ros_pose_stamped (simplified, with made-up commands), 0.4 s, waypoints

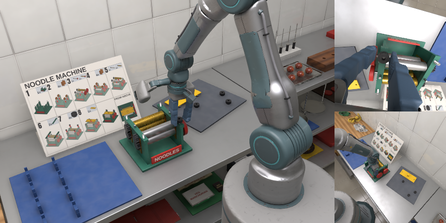R 456 -8 145, 4 8 -100, 31 95 9, 34. Base. Camera -326 705 928, 62 -54 -57, -68 -73 -5
pose: {position: {x: 0.4556, y: -0.0081, z: 0.1449}, orientation: {x: 0.157, y: 0.987, z: 0.042, w: 0.012}}
gripper: {position: 0.0340}
base: {forward: 0.0000, left: 0.0000, turn_left: 0.000}

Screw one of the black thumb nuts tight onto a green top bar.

pose: {position: {x: 0.4424, y: -0.0098, z: 0.1450}, orientation: {x: -0.284, y: 0.958, z: 0.041, w: -0.013}}
base: {forward: -0.0003, left: -0.0003, turn_left: 0.000}
